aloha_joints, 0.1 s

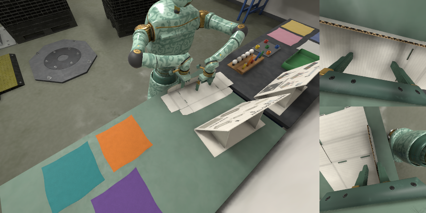R joints 114 34 -105 118 121 -93 19, 439 -116 59, -1 0 -100, -100 -3 1, 27. L joints 111 19 -111 99 117 -83 104, 493 54 15, 1 0 -100, -2 100 0, 110. Torso joints 213. Base. Camera 1005 -571 818, -51 26 -82, 45 89 0
[1.943, 0.324, -1.946, 1.733, 2.045, -1.447, 1.818, 1.00, 1.982, 0.586, -1.839, 2.062, 2.106, -1.621, 0.333, 0.24, 0.213, 0.000, 0.000, 0.000]

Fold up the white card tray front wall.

[1.917, 0.319, -1.956, 1.725, 2.025, -1.438, 1.802, 1.00, 1.979, 0.578, -1.832, 2.015, 2.116, -1.629, 0.300, 0.24, 0.212, 0.000, 0.000, 0.000]
